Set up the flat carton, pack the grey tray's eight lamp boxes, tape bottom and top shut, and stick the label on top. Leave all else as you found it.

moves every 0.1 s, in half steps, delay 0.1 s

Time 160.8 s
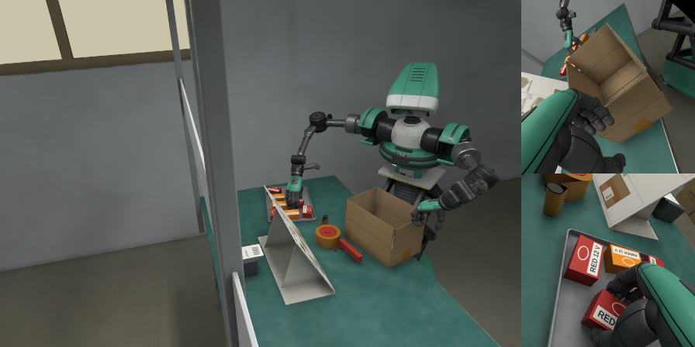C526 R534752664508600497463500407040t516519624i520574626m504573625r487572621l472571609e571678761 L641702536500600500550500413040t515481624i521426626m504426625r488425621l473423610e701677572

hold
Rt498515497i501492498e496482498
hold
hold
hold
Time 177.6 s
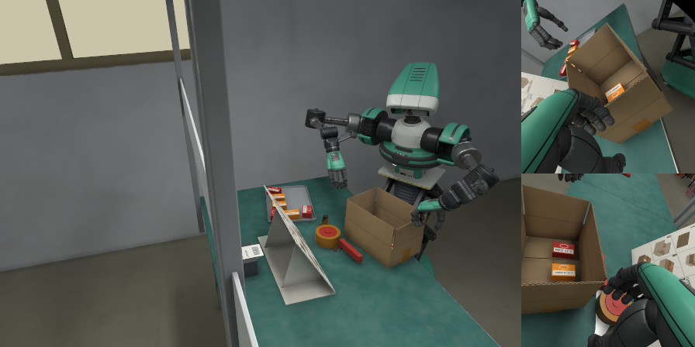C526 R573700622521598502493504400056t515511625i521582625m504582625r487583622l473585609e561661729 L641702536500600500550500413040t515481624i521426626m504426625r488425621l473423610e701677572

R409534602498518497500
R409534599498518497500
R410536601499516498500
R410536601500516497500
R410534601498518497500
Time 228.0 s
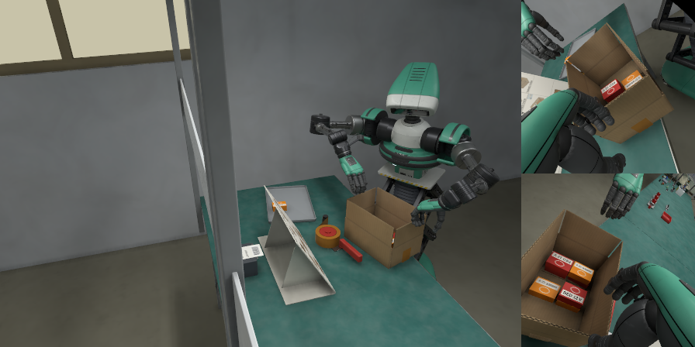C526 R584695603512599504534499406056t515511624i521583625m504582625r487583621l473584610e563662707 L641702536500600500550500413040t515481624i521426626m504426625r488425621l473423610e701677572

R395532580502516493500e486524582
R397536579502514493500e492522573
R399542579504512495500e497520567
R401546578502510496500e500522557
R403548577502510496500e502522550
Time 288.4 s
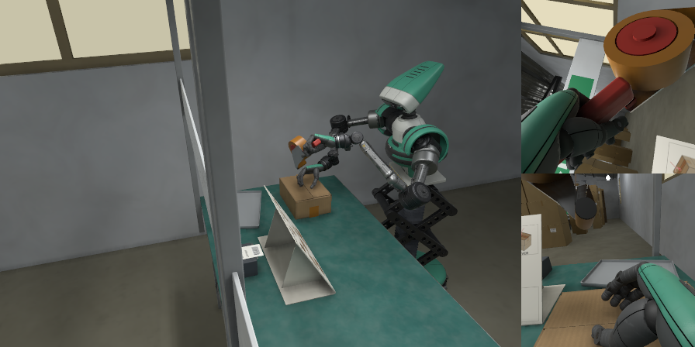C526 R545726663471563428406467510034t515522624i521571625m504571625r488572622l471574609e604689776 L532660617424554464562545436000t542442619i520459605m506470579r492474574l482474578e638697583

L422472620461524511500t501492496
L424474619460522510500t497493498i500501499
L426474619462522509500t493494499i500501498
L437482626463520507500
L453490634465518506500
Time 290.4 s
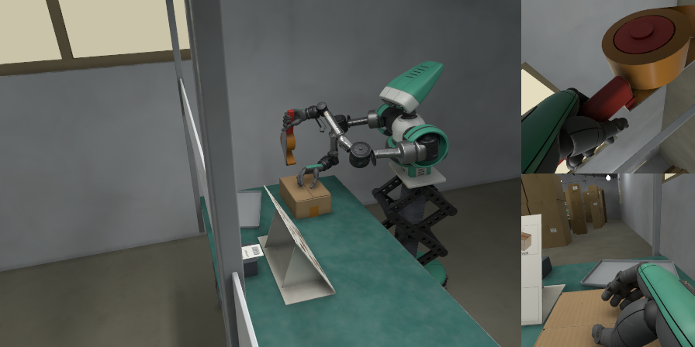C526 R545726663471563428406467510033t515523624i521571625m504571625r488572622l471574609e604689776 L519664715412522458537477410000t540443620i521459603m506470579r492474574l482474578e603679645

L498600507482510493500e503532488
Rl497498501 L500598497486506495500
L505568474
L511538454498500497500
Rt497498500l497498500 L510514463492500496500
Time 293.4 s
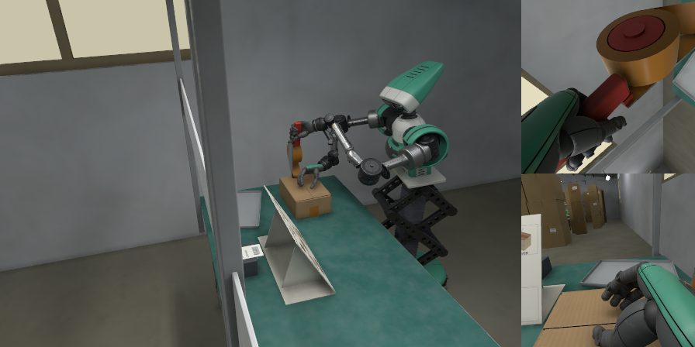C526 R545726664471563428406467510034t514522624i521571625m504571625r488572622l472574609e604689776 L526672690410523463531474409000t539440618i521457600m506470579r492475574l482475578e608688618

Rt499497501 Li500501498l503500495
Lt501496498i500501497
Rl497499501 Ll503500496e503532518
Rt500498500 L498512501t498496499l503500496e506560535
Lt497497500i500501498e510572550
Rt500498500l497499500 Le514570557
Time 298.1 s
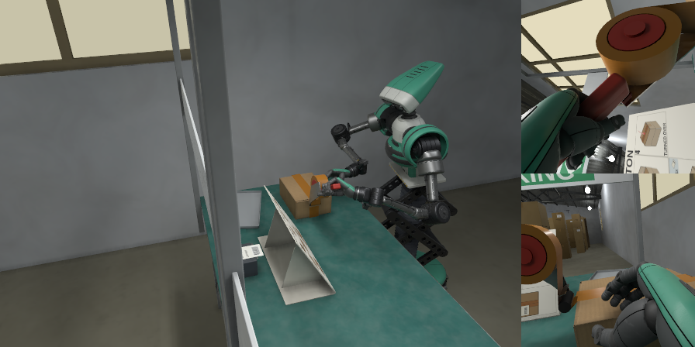C526 R572727658450554432415453525034t515522624i521571625m504571625r487572621l473574609e605700767 L551696588405526483529552419000t538438618i521454595m506468580r491474574l481473579e675730596

Rl495494500 L507522475508498501500l503500496
L503530488t503493496
L502532499504500499500t499492496i500500498
Rl495494500 L498524514507500500500t493492497
L495510524510500500500
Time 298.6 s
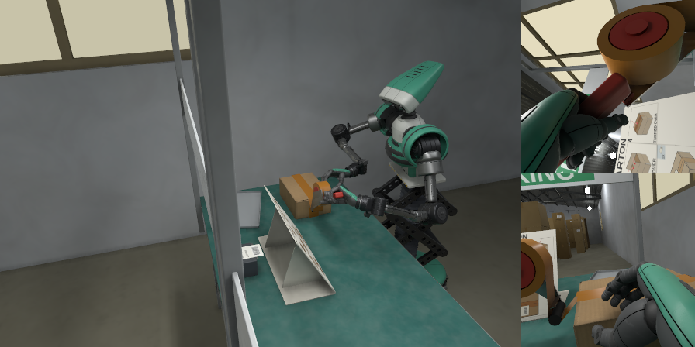C526 R572727658450554432415453525034t515522624i521571625m504571625r487572621l473574609e605700767 L552703584405525484528555421000t542439618i521454592m506469580r491474574l481472579e675733600

L495504521517500503500
Rl494493500 L498504514524500505500t498493497i500500498
L499504508529500506500l503500496
L499506508526500505500t498493497i500500497
Rl495493499 L499512506520500503500t497492497e500510517
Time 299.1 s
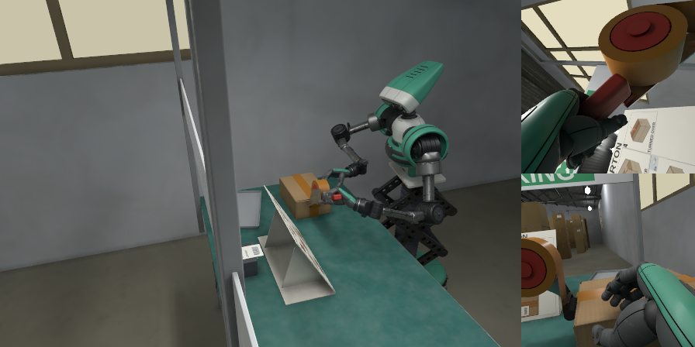C526 R572727658450553432415453525034t515522624i521571625m504571625r487572621l473573609e605700767 L551705588404524487526567431000t541440618i521454592m506469580r491473574l481472579e674737607

Rl496493499 L499516506t496491496l503500496
L499522506t495489496
Rl496493500 L499522506504500499500t492488496
L501516504t491489497r500500498
Lt490487495r500500497l503500496
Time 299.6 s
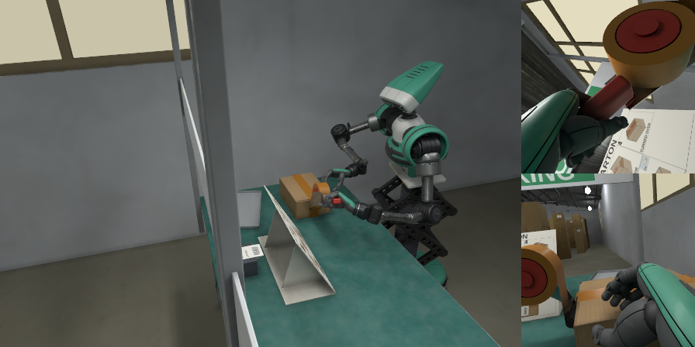C526 R572727658450554432415453525034t515522624i521571625m504571625r487572621l473573609e605700767 L551710588403523488525570433000t539443620i521454591m506469580r491473574l480471579e674738609

Lt489485494
Lt488487495r500500497
Rl495493500 L498498504507500500500t486489496l503500496
L498492507514500502500
L497486510518500504500
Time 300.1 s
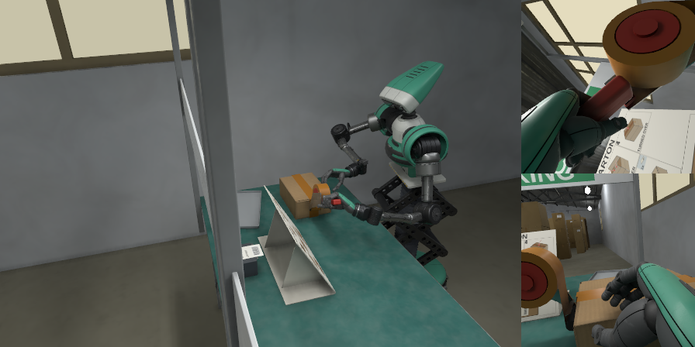C526 R572727658450554432415453525034t515522624i521571625m504571625r487572621l473573609e605700767 L551710589403523489525571434000t539441619i521454591m506469580r491472573l480470579e674739610

L499478508517498503500
L500476507
L500490507
L500508507508500501500
L498522507
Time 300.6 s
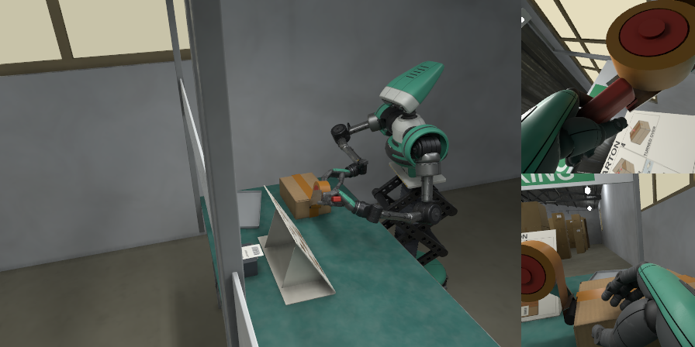C526 R572727658450554432415453525034t515522624i521571625m504571625r487572621l473574609e605700767 L551707589403523490524574437000t539442619i521455592m506469580r491472573l479469579e674739610

L498526507
L499518508
hold
hold
hold
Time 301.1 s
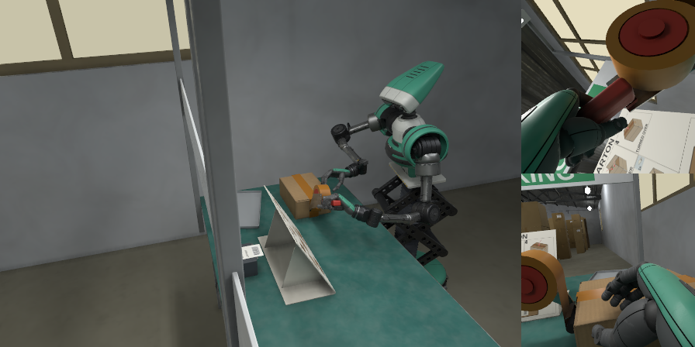C526 R572727658450554432415453525034t515522624i521571625m504571625r487572621l473574609e605700767 L551711589403522490524574437000t539442619i521455592m506469580r491472573l479469579e674740612

L497490510513500500500
L497482512517500503500
L497472512t499489495
L498472511514498502500t502488494
Rl496493500 L499488508t504488494
L498510507t504488494
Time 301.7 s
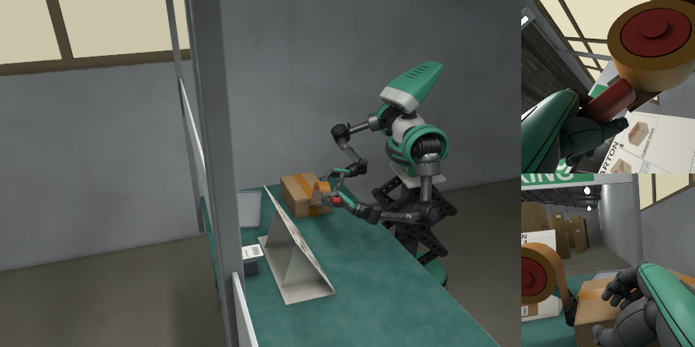C526 R573727658450554432415453525034t515522624i521571625m504571625r487572621l473573609e605700767 L551707590403522491523576439000t542443619i521454592m506469579r491472573l479469580e673739612

L498524507
Rl496494500 L497526510t500487494e503508518
L498518511
hold
hold
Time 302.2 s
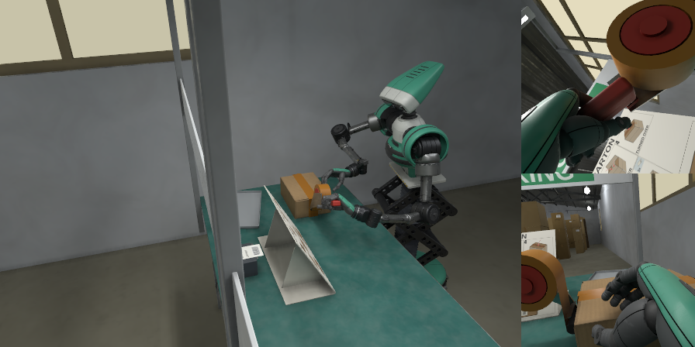C526 R573727658450554432415453525034t515522624i521571625m504571625r487572621l473573610e605700767 L551711590403522491523576440000t544445620i521454591m506469579r491472573l480469579e674740613

hold
Re510518503
Re526548508
Re541570512
Re550578510
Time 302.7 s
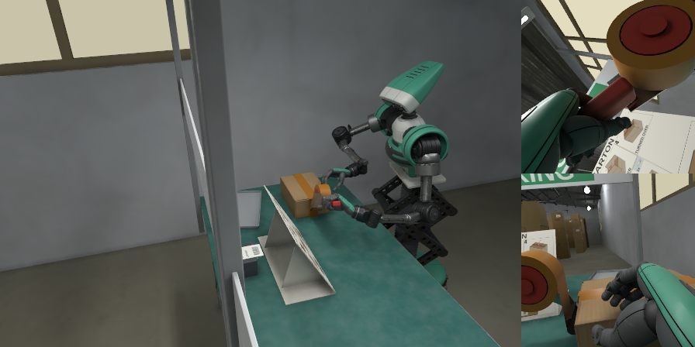C526 R573727658450554432415453525034t515522624i521571625m504571625r487572621l472573610e607704768 L551711590403522491523576440000t544445620i521454591m506469579r491472573l480469579e674740613

Re555576507
Re558574502
R498508501e564572495
Re568568492
Re569564486
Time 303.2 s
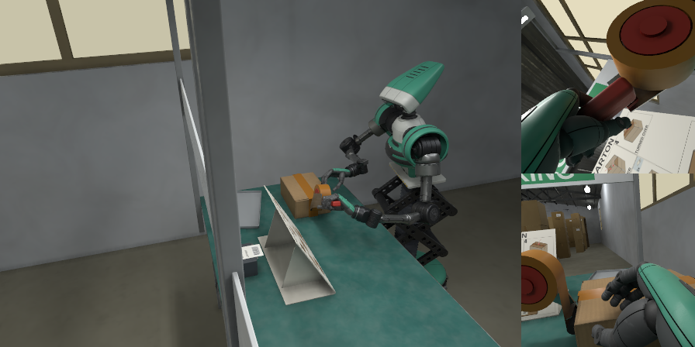C526 R573727658451554432415453524034t515522624i521571625m504571625r487572621l473572610e624725769 L551711590403522491523576440000t544445620i521454591m506469579r491472573l480469579e674740613

Rl496495500e573560481
R498510501e577556476
Rl495495500e577550470
Rl496496500e577544466
R498510501l495496500
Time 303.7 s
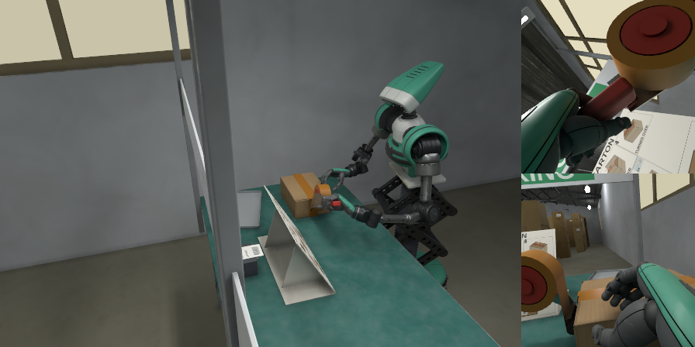C526 R573727658451554432415453524034t515522624i521571625m504571625r487572621l473572610e638736764 L551711590403522491523576440000t544445620i521454591m506469579r491472573l480469579e674740613

Rl496497500e526512488
hold
R498508501498500497500l494497500
Rl495497500
Rt500496500i500504500m500504500r500504500l497501500 L497496510507500500500
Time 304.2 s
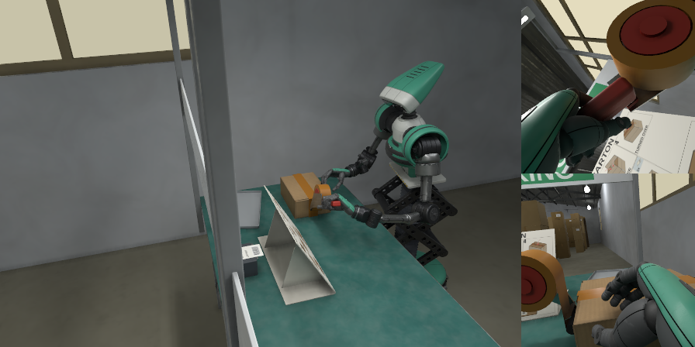C526 R573727658451554432415453525034t515522624i521571625m504571625r487572621l473573609e645740761 L551712590403522491523576440000t544444619i521454591m506469579r491472573l480469579e674740613

Rt500490500i500510500m500510500r500510500l498507500 L496488515495500496500
Rt500485500i500515500m500515500r500514500l501515499 L495478524482498493500
R497504500499500498500t500483500i500517500m500517500r500516500l500517498 L495474526477498492500
R500494507500502497500t500482500i500516500m500517500r500516500l503517495 L495474526474500492500
R501466532508506491500t500482500i500514501m500518500r500517500l500515494 L495472524472500493500t498489495i500500498
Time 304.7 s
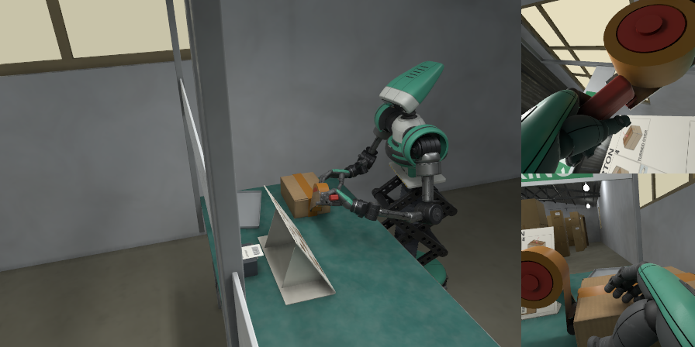C526 R572729658451555432415454525068t515506624i521589625m504588625r487588622l475589608e645740761 L549708594404524487526565428000t544442618i521454590m506469579r491472573l480469579e675738608

R503444558518512484500t500485499i500514499m500515500r500515500l498513495 L499470516474500492500t495491497
R503448582529514476500l497508497e468484511 L506466488481500494500t493492498i500500497
R504466596536514471500r500505500e465482516 L515466459492498493500t492493499
R501476609538508467500i500502499l499501500e465478523 L526480444509494481500t492492498
R502478613538502464500e463476527 L532500446523490468500t494490497i500500497
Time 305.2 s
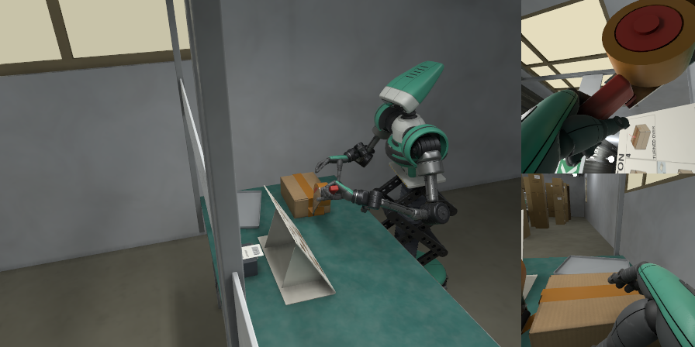C526 R573719680459578453409467525096t515488623i521603625m504606625r487607622l473604602e638736765 L552701589407531481533549419000t540445620i521453590m506469579r491472573l481469579e678730595

R502478618537492463500e465470536 L534516458530486460500
R500478622535486464500e469468545 L533526471531482457500
R499478623531478467500e477466557 L531528477531480455500t494492497i500500496l503500496
R499478623527472470500 L529530479531480455500t492492498
R499480623525464477500 L527530480530478456500t491493498
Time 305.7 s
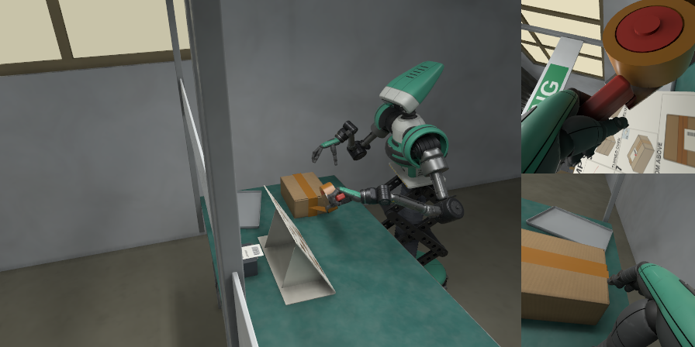C526 R574715708486595473401488508096t515488623i521601626m504606625r487607622l473603603e633730774 L560709581426564479560549436000t540442619i521453590m506469579r491472573l480469579e684721587

R500480622521460482500e513444602 L527530480530476456500t491494499l503499496
R502482620519456489500e529428623 L526530478530474456500
R502480618516452495500e542434608 L526528478530474456500
R505482611516450501500 L526530478528474457500
R504482604514452505500 L525530477526472458500
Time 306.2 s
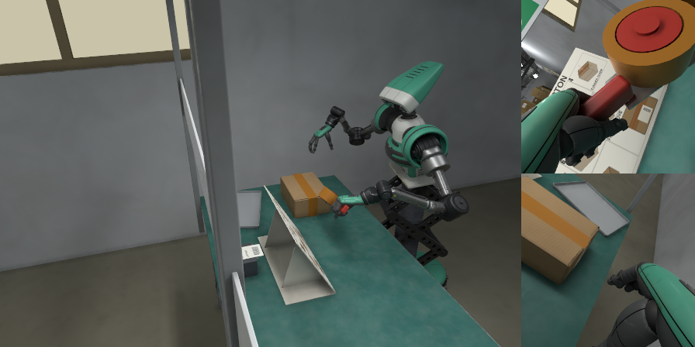C526 R574710740504599490405501469096t515488623i521601626m504606625r487607622l473603603e637717799 L568719576460590485587532462000t538444620i521453590m506469579r491472573l480469579e685714581

R504484599513452508500 L523532478526470458500
R504488589513456510500 L523532478526468458500
R503492555508472507500 L525532477525466459500
R503498520504490502500 L525534477523466461500
L524536475523466463500
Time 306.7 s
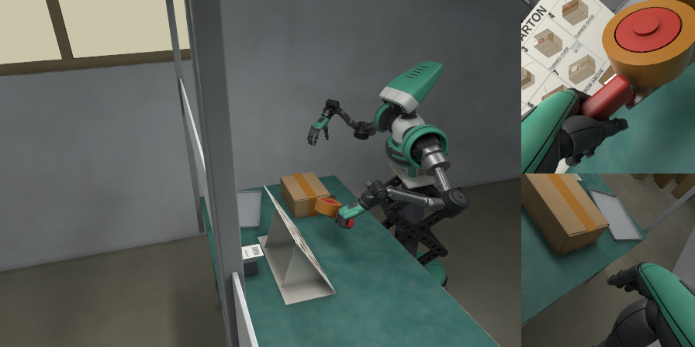C526 R575707760500600499421499439096t515488623i521601626m504606625r487607622l473603603e648712809 L576729570502600500600498496000t539444620i521453590m506469580r491472573l480469579e680703574

L524546475522466466500
L520574483515474474500
L513596490511484484500t491494498
L508588497505492494500t490494499
L502560499t489496499
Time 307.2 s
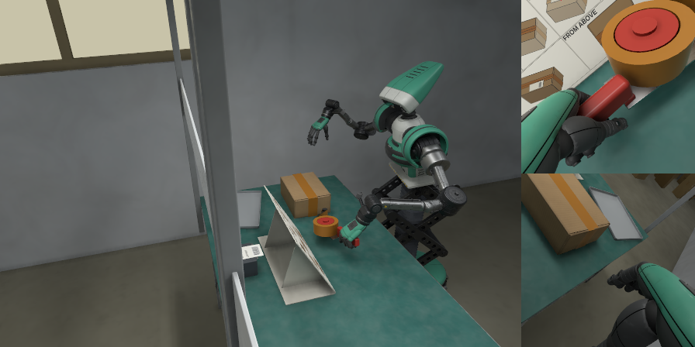C526 R575707760500600500421500439096t515488623i521601626m504606625r487607622l473603603e648712809 L581749566522597514596476515000t539442619i521453590m506469580r491472573l480469579e677702574

L498528501t488497501
hold
Lt489498501
hold
L501498502501500504500
hold
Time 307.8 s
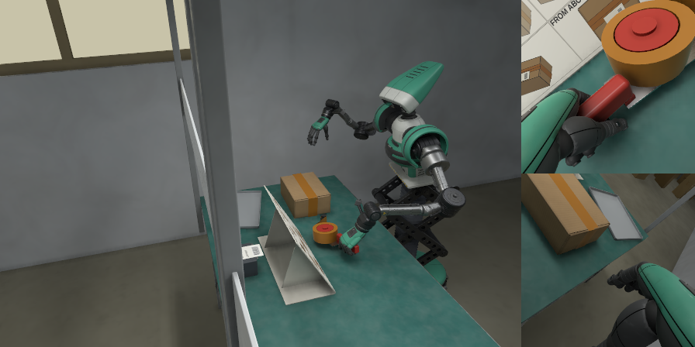C526 R575707760500600500421500439096t515488623i521601626m504606625r487607622l473603603e648712809 L581753566521597513596477515000t538443620i521453590m506469580r491472573l480469579e677704575

hold
L500498500498502501500t495498500i500501498m500501499l502500497
L500498500t499500500i499499500m500500499r500500499l501500499
L500496500501500502500t501502499i499498501m500499500r500499500l500499500
Lt500503499i500498501m500499500r500499501l499499500
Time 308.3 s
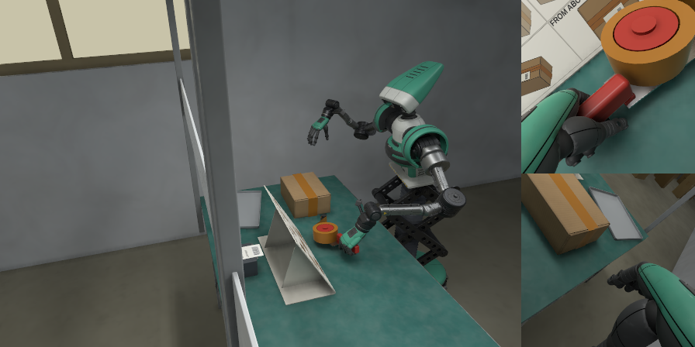C526 R575707760500600500421500439096t515488623i521601626m504606625r487607622l473603603e648712809 L581753566521597512596478515000t540443620i521453590m506468580r491472573l480469579e678704575

Lt499504500i501498501m500499501r499499501l499498500
Lt500505500i500497501m500498502r499498501l500498500
Lt493514503i500493513m499490520r499492520l498489514
Lt488527504i498472530m499473535r497468541l496469526
Lt483528504i497458530m499457537r496449542l489455525
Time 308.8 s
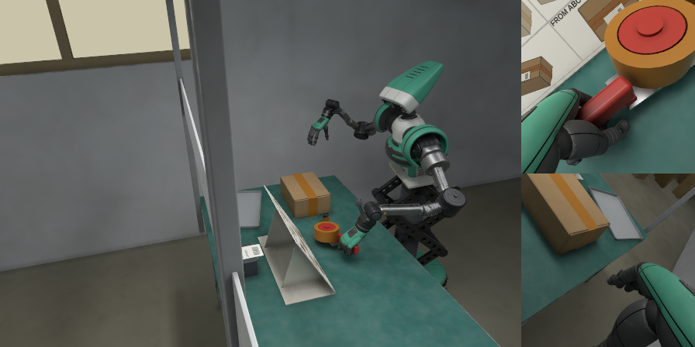C526 R575707760500600500421500439096t515488623i521601626m504606625r487607622l473603603e648712809 L581753566520597513596478515000t538453620i520447600m505463592r491468586l479461589e678704575

Lt484530503i497460519m499463524r498455526l493449511
Lt489525501i501476505m499469510r500472508l500457496
Lt494518500i502479499m500478504r500485502l503487499
Lt495509500i503479495m500483502r500493501l503502501
Li504482494m500494500r500497500l501506503
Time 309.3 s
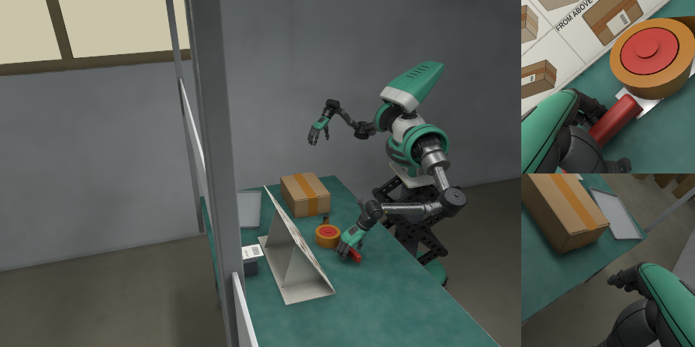C526 R575707760500600500421500439096t515488623i521601626m504606625r487607622l473603603e648712809 L581751566519597513597480515066t519490624i519407628m504414625r488416621l471402605e678704575

Li503486495m500495501l501504502
Lm500494501
Lm500493502
Li501497499m499492502
Li500498499m499491502
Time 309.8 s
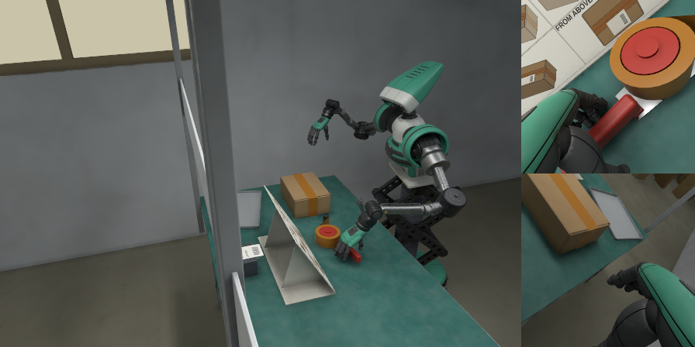C526 R575707760500600500421500439096t515488623i521601626m504606625r487607622l473603603e648712809 L580751566518597513597480515077t516494624i522391623m504413624r488413621l472411609e678704575

Li500502501m499490502
Li499506502m500489501
Li499508502m500488501
Li499508502
Li499506501m499487501
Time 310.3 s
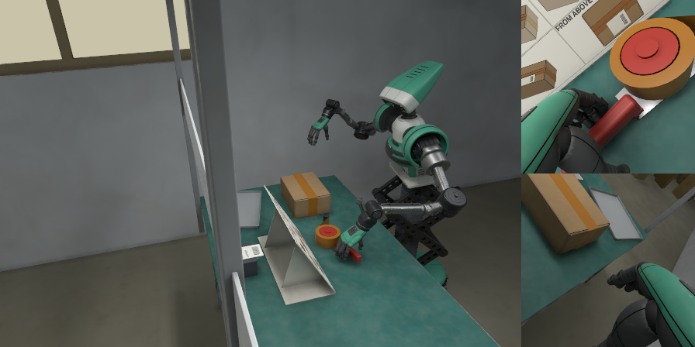C526 R575707760500600500421500439096t515488623i521601626m504606625r487607622l473603603e648712809 L581751566518598512597480515075t516494624i522396624m504413625r488413621l472411609e678704575

Lm499486501
Li499504500
Li499503500m500486501
Li500501500m500486501
hold
Li500501500m500485501
Li500502500
Li500504500m500485501
Li500504500m500485501
Li500504500
Li500504500m500485500
Li500504500m500485500
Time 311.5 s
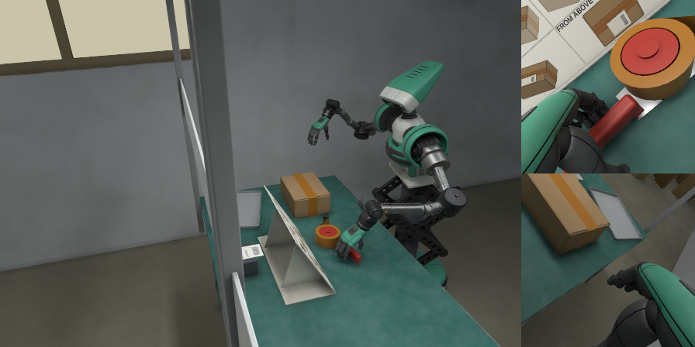C526 R575707760500600500421500439096t515488623i521601626m504606625r487607622l473603603e648712809 L581751566518598512597480515070t516494624i521409625m504410626r488413621l472411609e678704575

Li500505500
hold
Lm499485500
L500514500
hold
L502512499
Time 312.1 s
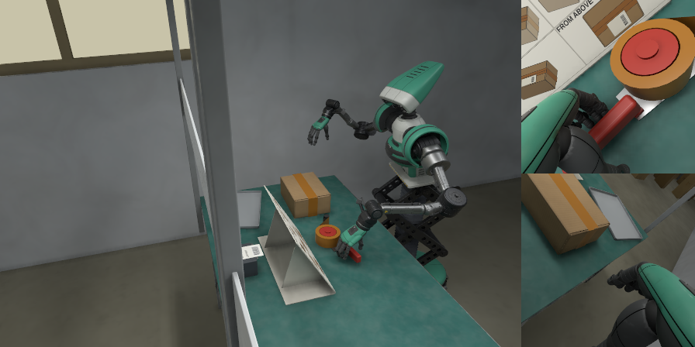C526 R575707760500600500421500439096t515488623i521601626m504606625r487607622l473603603e648712809 L580751566518598512597480515068t516494624i521413625m504408625r488413621l472411609e678704575

Lm500487500
hold
L503508500m500489500
L503494500m500490500
L500472500
L499440498m500501500
L500422500m500511500
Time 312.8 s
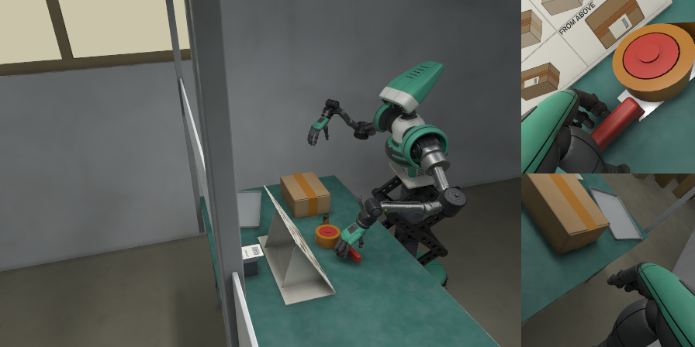C526 R575707760500600500421500439096t515488623i521601626m504606625r487607622l473603603e648712809 L580745566520597513597478515074t516493624i521413625m504397626r488413621l472411609e678702574

L501444502m500514500
L503478500m500512500
hold
L500502500
hold
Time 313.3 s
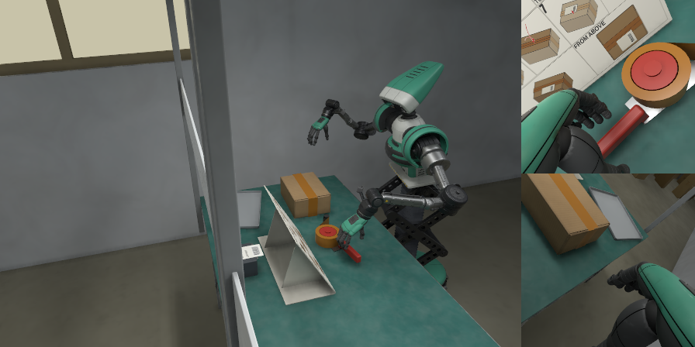C526 R575707760500600500421500439096t515488623i521601626m504606625r487607622l473603603e648712809 L581738566520597513596478515066t516493624i521413625m504412626r488413621l472411609e677699573

hold
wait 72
Ri499504499m500492500r500497500
Ri497504498m500469494r500475500l500491504
Ri496504498m501447474r501445484l503462504
Ri496502499m502449453r502441459l506439483
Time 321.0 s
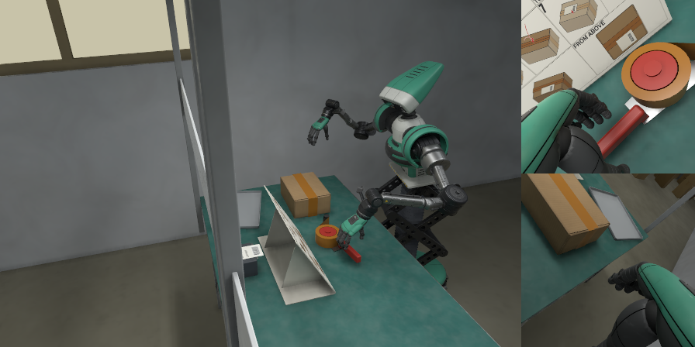C526 R575707760500600500421500439092t515488623i519604624m503585623r487592622l473597606e648712809 L581738566520597513596478515066t516493624i521413625m504413626r488413621l472411609e677699573

Rm503470457r502461446l506448458
Rm502490474r502486461l502475457
Rl501497472
Rr500500495l501500492
R494498499498502504500t500508501i499497501l501500495 L500492503503500500500t499496500i500504500m500503499r500504500l500502500
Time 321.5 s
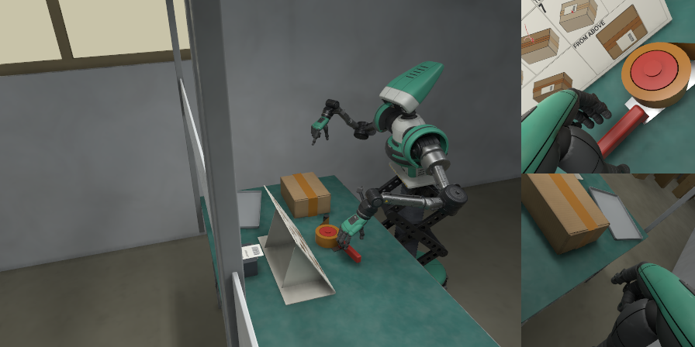C526 R575707760500600500421500439072t515488623i516606624m506543575r490540567l478539563e648712809 L581738566520597513596478515066t516493624i521413625m504413626r488413621l472411609e677699573

R470490500490508520500t500513501i499491502 L492462513513496500500t499495500i500505500m500505499r500505500l500504500
R447482499482514536500t500515501i499489502 L486438525524492499500t500495500i500505500m500505500r500505500l500504500
R436480500476518545500t500513500i500488501 L479442538536488498500t500495500i500504500m500505500r500504500l500504500
R433480500476518548500t500512500i500489500 L474464546545486497500t500496500m500501500l500503500
R432480498476518548500t500514500i500490500e518560447 L472480550550486498500t501484498i500509499m500504499
